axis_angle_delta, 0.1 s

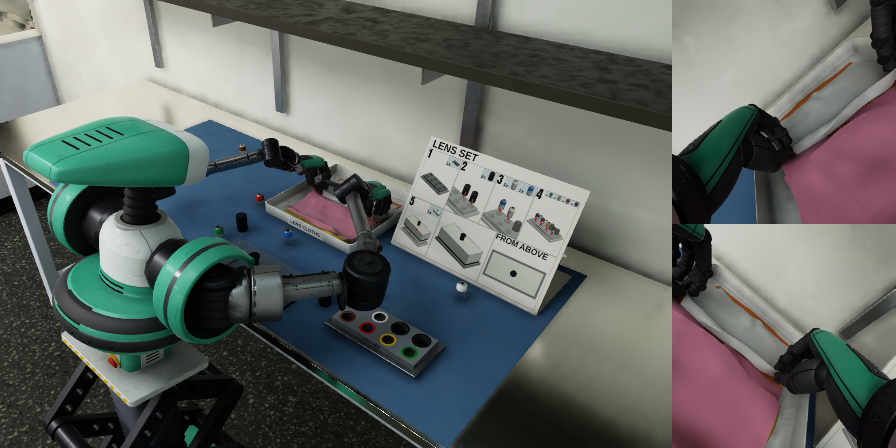R 688 -89 39, 28 9 -96, 94 16 29, 0, tips 16 39 125, 21 53 126, 4 53 126, -13 51 122, -28 52 109. L 696 107 37, 28 -7 -96, -95 16 -28, 1, tips 16 -42 122, 21 -58 125, 4 -58 125, -12 -57 122, -28 -58 109. Base. Camera -397 -927 906, 62 55 -55, 66 -75 0

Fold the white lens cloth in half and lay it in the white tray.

right position: -0.5 0.0 0.0; rotation: -0.22 0.98 0.00 5.2; gripper: 0.7; thumb: -0.1 -0.2 -0.1; index: 0.0 0.4 -0.1; middle: 0.0 0.5 -0.1; ring: 0.0 0.6 0.0; little: 0.0 0.6 0.0
left position: -0.5 -0.1 0.0; rotation: 0.16 0.99 0.00 5.3; gripper: 2.0; thumb: -0.1 1.3 0.2; index: 0.0 -0.6 0.1; middle: 0.0 -0.5 0.1; ring: 0.0 -0.7 0.0; little: 0.0 -0.6 0.0
